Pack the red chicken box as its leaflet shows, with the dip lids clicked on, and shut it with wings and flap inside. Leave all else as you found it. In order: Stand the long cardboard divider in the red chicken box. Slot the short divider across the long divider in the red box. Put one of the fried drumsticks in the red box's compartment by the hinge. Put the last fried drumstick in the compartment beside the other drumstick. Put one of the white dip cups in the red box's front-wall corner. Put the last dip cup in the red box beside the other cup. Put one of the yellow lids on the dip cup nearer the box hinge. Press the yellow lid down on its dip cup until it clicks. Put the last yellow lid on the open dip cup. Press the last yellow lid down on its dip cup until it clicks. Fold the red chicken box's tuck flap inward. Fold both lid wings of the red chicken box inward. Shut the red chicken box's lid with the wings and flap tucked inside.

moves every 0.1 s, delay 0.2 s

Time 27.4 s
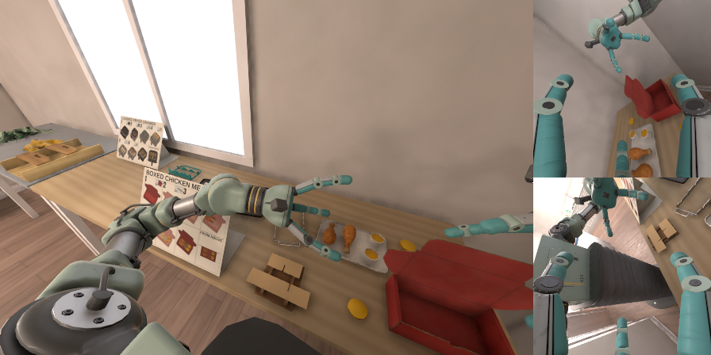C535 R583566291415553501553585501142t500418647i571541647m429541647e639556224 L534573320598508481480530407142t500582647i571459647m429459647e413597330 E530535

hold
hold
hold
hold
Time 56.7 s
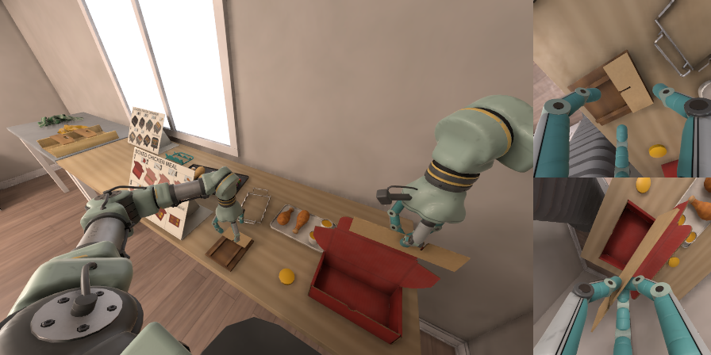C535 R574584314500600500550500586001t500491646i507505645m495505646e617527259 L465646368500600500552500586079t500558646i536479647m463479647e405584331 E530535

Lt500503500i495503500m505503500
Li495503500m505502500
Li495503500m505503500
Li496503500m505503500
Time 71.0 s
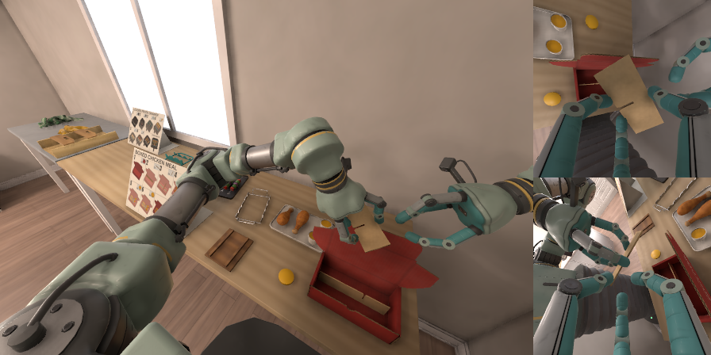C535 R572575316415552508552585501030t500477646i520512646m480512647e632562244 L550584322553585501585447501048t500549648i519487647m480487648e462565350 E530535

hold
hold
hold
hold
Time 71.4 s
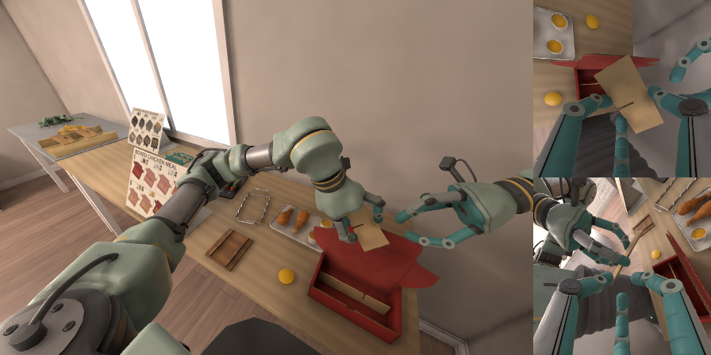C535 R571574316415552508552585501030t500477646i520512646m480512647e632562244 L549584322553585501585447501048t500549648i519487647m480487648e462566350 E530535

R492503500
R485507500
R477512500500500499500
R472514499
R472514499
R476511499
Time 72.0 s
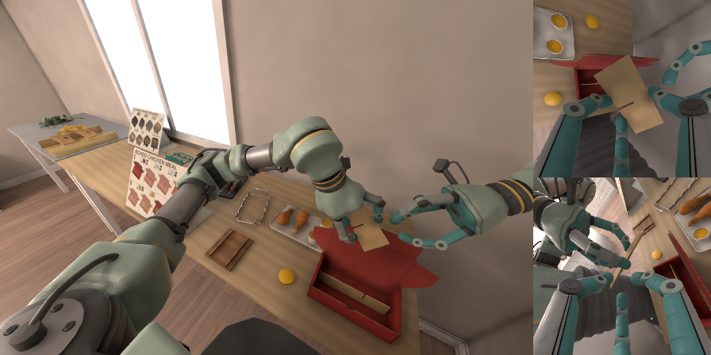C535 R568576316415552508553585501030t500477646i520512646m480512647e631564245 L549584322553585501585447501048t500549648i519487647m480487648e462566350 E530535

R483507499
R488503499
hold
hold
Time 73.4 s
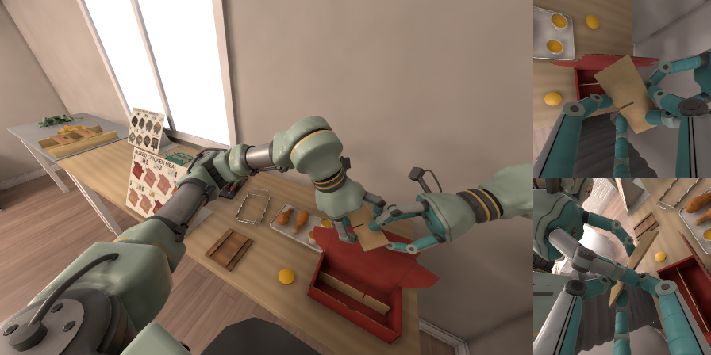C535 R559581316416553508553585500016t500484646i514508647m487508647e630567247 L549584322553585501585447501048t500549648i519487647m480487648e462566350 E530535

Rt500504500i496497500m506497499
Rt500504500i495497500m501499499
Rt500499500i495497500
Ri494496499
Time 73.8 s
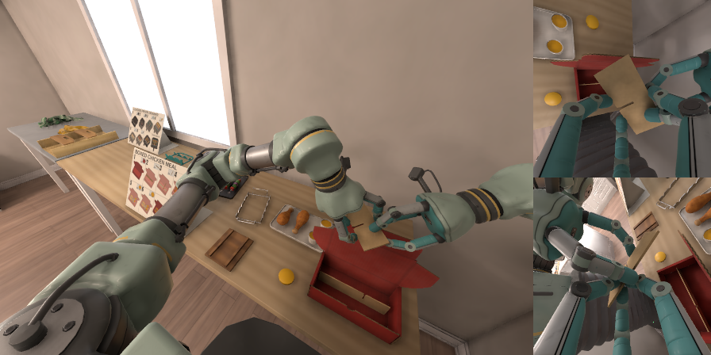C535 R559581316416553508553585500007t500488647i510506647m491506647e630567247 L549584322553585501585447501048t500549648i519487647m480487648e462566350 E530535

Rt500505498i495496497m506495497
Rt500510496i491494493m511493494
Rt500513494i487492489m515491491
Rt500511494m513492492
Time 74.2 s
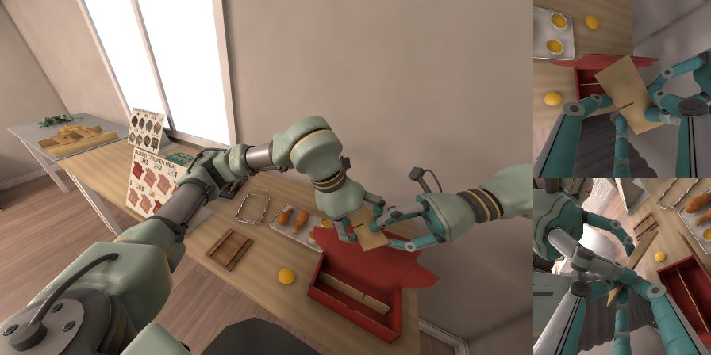C535 R559581316416553508553585500004t500488647i507505648m492505646e630567247 L549584322553585501585447501048t500549648i519487647m480487648e462566350 E530535

Ri488492492
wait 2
Lt500507500i502499500m498499500
hold
Lt500507500
Li502499500m498499500
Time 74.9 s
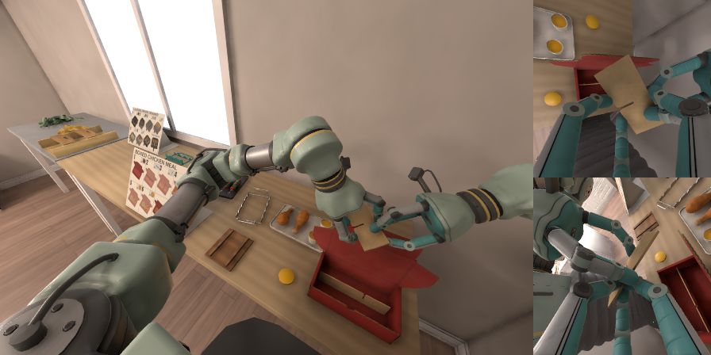C535 R559581316416553508553585500000t500491646i506505646m494505646e630567247 L549584322553585501585447501049t500551648i520487647m480487648e462566350 E530535

Lt500499499
Li502500499m498499499
Lt500498499i502500499
Lt500497499m498500499
Lt500498500i502499500m498500500
Li502499500m498499500
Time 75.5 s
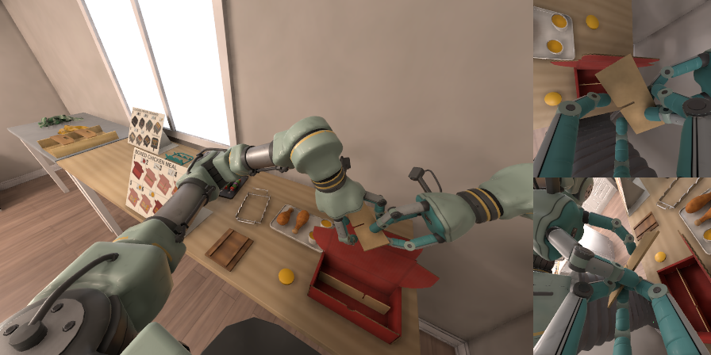C535 R559581316416553508553585501000t500491646i506505646m494505646e630567247 L549584322553585501585447501056t500553647i524486647m476486647e462566350 E530535

Rm513491492 Li502499500m498499500
Li503499500m498499500
Lm498499500
Li503499500m497499500
L498497499i503498500m497499500
L496494499m498499500
L491487499i501499500m499499500
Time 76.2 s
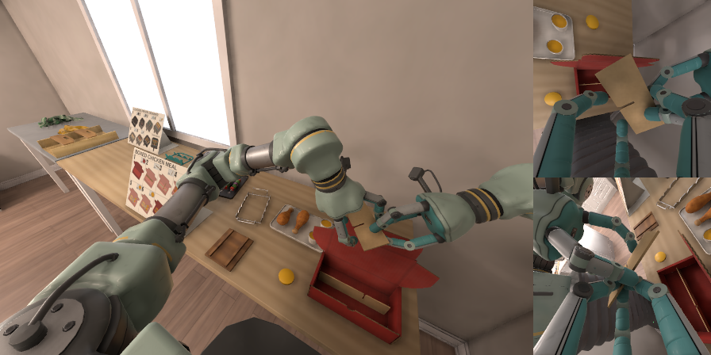C535 R559581316416553508553585500000t500490646i506505646m494504646e630567247 L549584322553585501585447501062t500553647i528484647m472484647e462566350 E530535

L486477499
R499501497500500498500 L479469502
R499504494499501496500 L474463509500500499500
R500511488496503490500 L471465519500500498500
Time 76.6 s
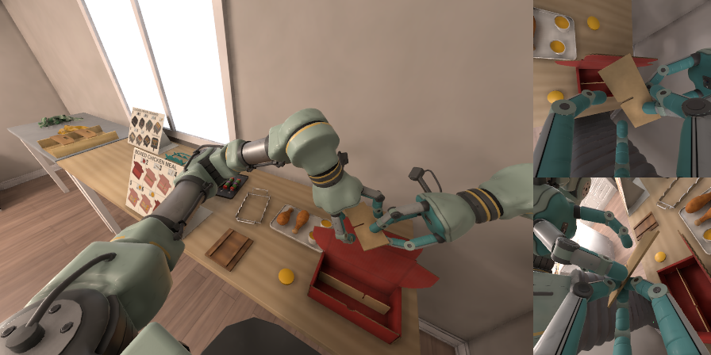C535 R559581316416553508553585500000t500490646i506505646m494504646e630567247 L547580322553585501585447501064t500553647i529483647m471483647e461564350 E530535

R501521482493506483500 L471473530500500497500
R503532479491510476500 L475483534500500497500
R504542479490512471500 L481493531500500497500
R506549483489514468500 L488498522
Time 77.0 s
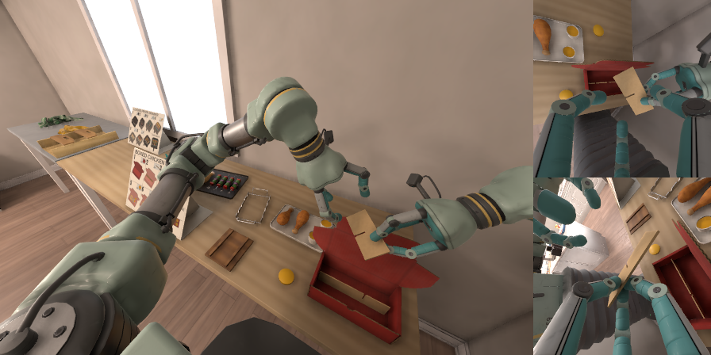C535 R559586313423563508563578494000t500490646i506505646m494504646e631565245 L538570329555583501583445501064t500553647i529483647m471483647e452558351 E530535

R508553488490515467500 L494500512
R510555494491516467500 L497499505500500499500
R511556498492517466500
R512555502494517467500
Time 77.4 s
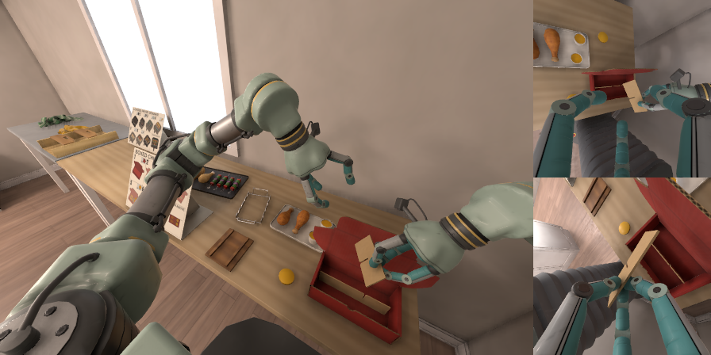C535 R563603308451586510583550476000t500490646i506505646m494504646e632560244 L534569336557582501582443501064t500553647i529483647m471483647e444559350 E530535

R513554504496517468500
R513552505497515472500
R511548503498512477500
R508543502499508484500
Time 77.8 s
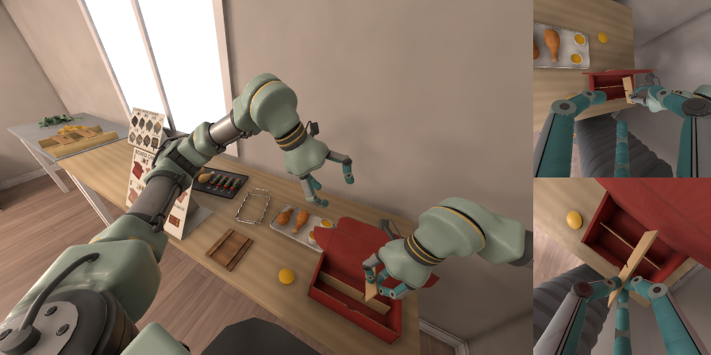C535 R568621309486599509589516457000t500490646i506505646m494504646e627557253 L534569336557582501582443501064t500553647i529483647m471483647e444559350 E530535

R505537500500505491500
R502530499
R501521499
R500513499
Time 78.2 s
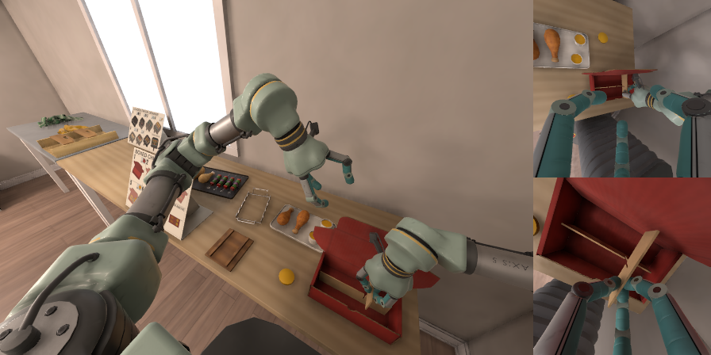C535 R571636310505600508586500448000t500490646i506505646m494504646e622560261 L534569336557582501582443501064t500553647i529483647m471483647e444559350 E530535

R499506499
hold
hold
hold
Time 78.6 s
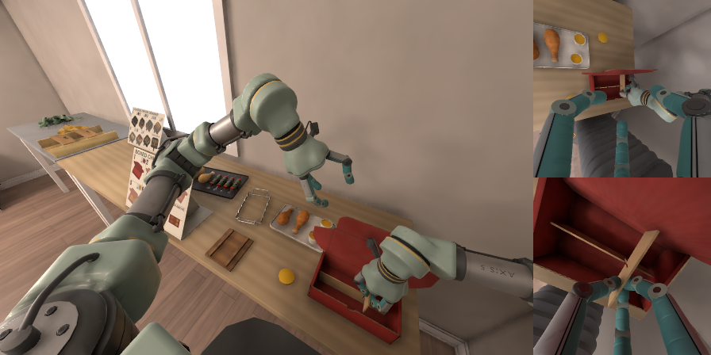C535 R571640310505600508585500448000t500490646i506505646m494504646e621564262 L534569336557582501582443501064t500553647i529483647m471483647e444559350 E530535

hold
hold
R501499498 L501499498
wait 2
R501498499
hold
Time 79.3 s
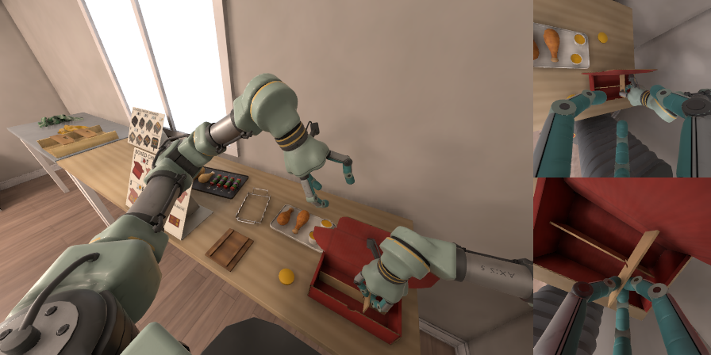C535 R571640310505600508585500448000t500490646i506505646m494504646e621564262 L534569336557582501582443501064t500553647i529483647m471483647e444559350 E530535

R500498499
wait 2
R499500498
R499501498500499500500
R499503498499499501500
R500504498
R500505498
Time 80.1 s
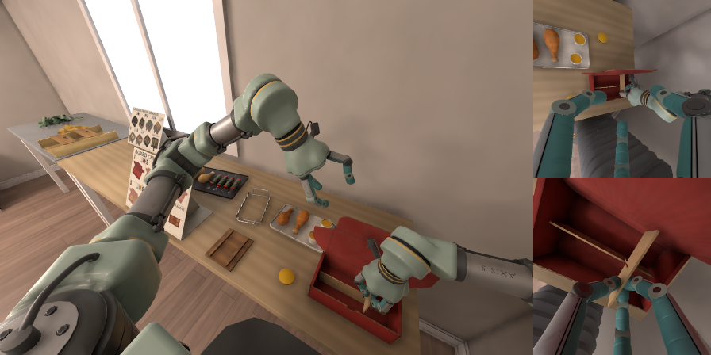C535 R571641310505600508585500448000t500490646i506505646m494504646e621564262 L534569336557582501582443501064t500553647i529483647m471483647e444559350 E530535

R500506499
R500506499
R500506499
R500506499
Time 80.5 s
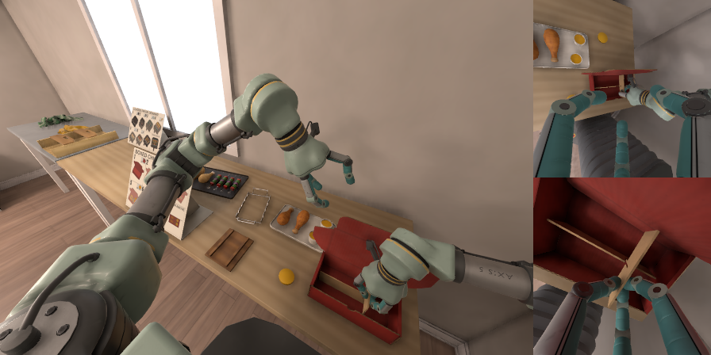C535 R571642309504600507586500449000t500490646i506505646m494504646e621565262 L534569336557582501582443501064t500553647i529483647m471483647e444559350 E530535

R499506499
R499506499
R499506498
R500506498
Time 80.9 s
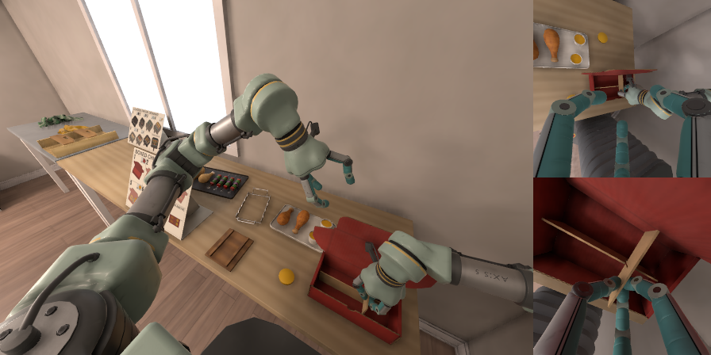C535 R571645309504600507586500449000t500490646i506505646m494504646e621567262 L534569336557582501582443501064t500553647i529483647m471483647e444559350 E530535

R500506498
R500506499
R500506499
R500506499
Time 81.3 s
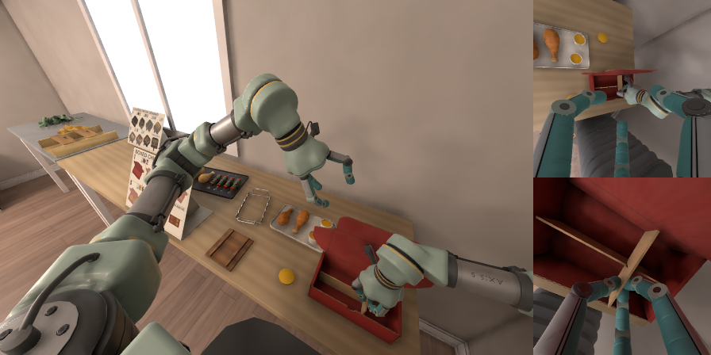C535 R571647309504600507586500449000t500490646i506505646m494504646e620568262 L534569336557582501582443501064t500553647i529483647m471483647e444559350 E530535

R500507499
R500507499
R500507499
R500506499
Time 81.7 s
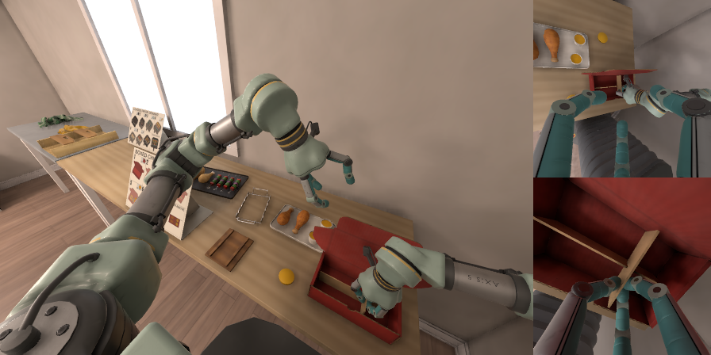C535 R571649309504600507586500449000t500490646i506505646m494504646e620570262 L534569336557582501582443501064t500553647i529483647m471483647e444559350 E530535

R500506499
R500505498
hold
R500501498
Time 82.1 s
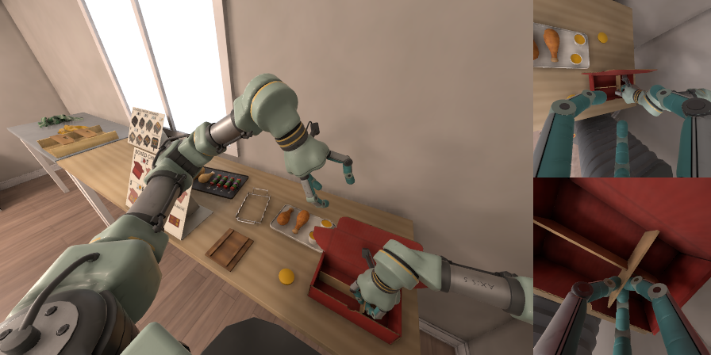C535 R571652309504600507586500449000t500490646i506505646m494504646e620572262 L534569336557582501582443501064t500553647i529483647m471483647e444559350 E530535

R500500499
hold
hold
hold
R499499499
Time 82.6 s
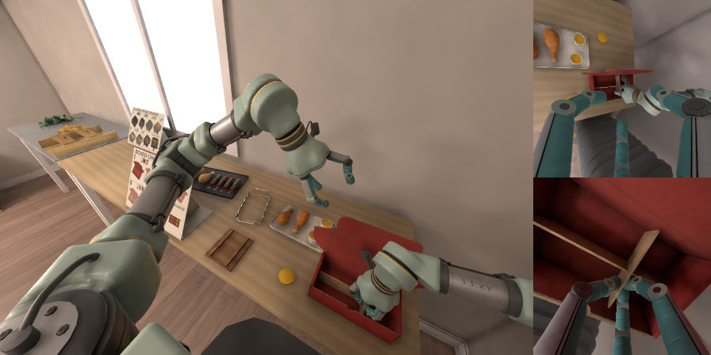C535 R571653309504600507586500449000t500490646i506505646m494504646e620573262 L534569336557582501582443501064t500553647i529483647m471483647e444559350 E530535

hold
R498500499
R498500500
R498501500
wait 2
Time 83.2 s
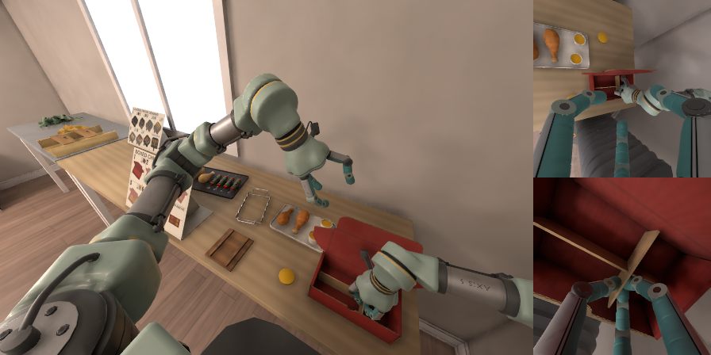C535 R571654310504600507586500449000t500490646i506505646m494504646e619573262 L534569336557582501582443501064t500553647i529483647m471483647e444559350 E530535

hold
Rt500496499i503502500m497502500
hold
Rt500496499i503502500
Rt500495499i503501500m499500500
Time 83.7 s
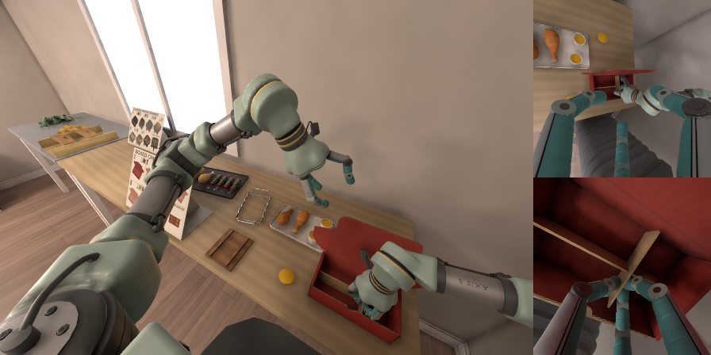C535 R571654310504600507586500449002t500489646i506505646m494505646e619573262 L534569336557582501582443501064t500553647i529483647m471483647e444559350 E530535

Rt500493501i501500500m501499500
Rt500495501i500499500
Rt500498501i498499500
Ri497498500
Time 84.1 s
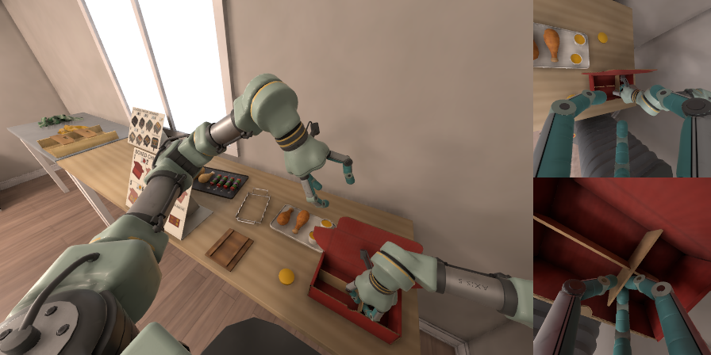C535 R571654310504600507586500449010t500483645i510506646m492506646e619573262 L534569336557582501582443501064t500553647i529483647m471483647e444559350 E530535

Ri499499500
Rm499500500
Rt500499501m499500501
hold
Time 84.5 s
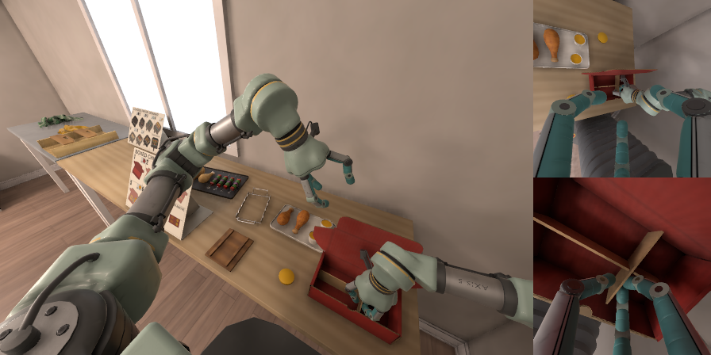C535 R571654310504600507586500449009t500481646i508505646m493505646e619573262 L534569336557582501582443501064t500553647i529483647m471483647e444559350 E530535

Ri501500501
hold
R500498499
R500496498
R501491498
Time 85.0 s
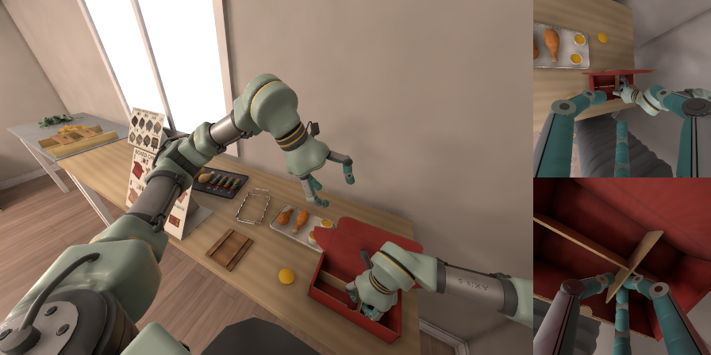C535 R571654310504600507586500449011t500479647i509505647m492505647e619573262 L534569336557582501582443501064t500553647i529483647m471483647e444559350 E530535

R501484498
R501480498
R500479498
R500483498
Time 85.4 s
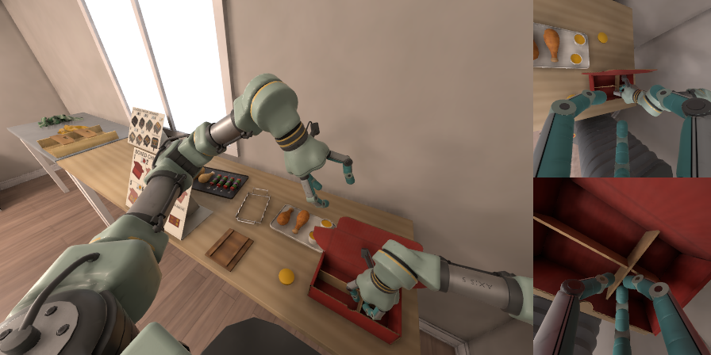C535 R571651310504600507586500449011t500479647i509505647m492505647e619572262 L534569336557582501582443501064t500553647i529483647m471483647e444559350 E530535

hold
hold
hold
hold
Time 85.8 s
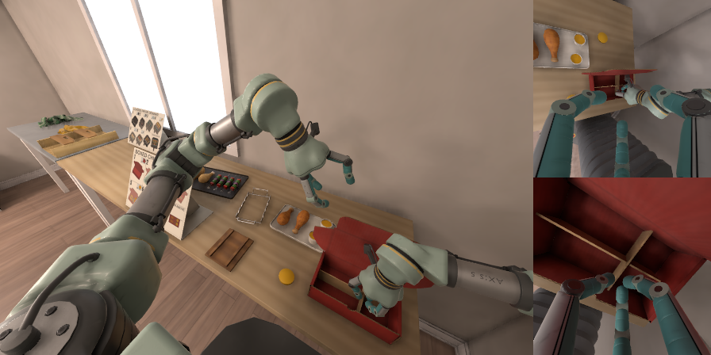C535 R571646309504600507586500449011t500479647i509505647m492505647e620568262 L534569336557582501582443501064t500553647i529483647m471483647e444559350 E530535

R500491499 L500500503498497501500
R500481499 L500503509495493503500
R500464499501499500500 L500507519490486505500
R500449497502499501500 L499511529485479507500
R500435496505499503500 L499515537482473509500
